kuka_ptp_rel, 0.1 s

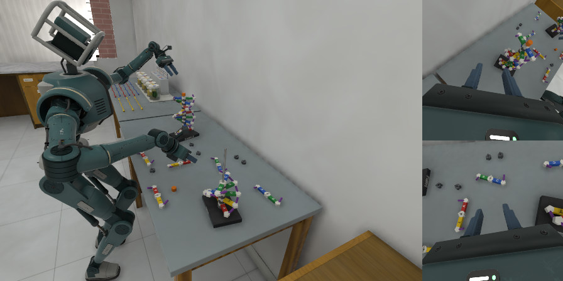R joints 67 76 -75 116 -105 40 9, 506 -271 908, 60 39 -70, 55 -83 1, 44. L joints 60 75 -20 92 -77 89 -23, 479 412 1131, 55 -46 -70, -64 -77 0, 44. Torso joints 337. Base. Camera 412 -1097 1429, 19 87 -46, 98 -20 4

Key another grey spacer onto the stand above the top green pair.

R: PTP_REL {A1 -0.42, A2 -4.69, A3 0.02, A4 -1.50, A5 -2.63, A6 0.90, A7 1.78}
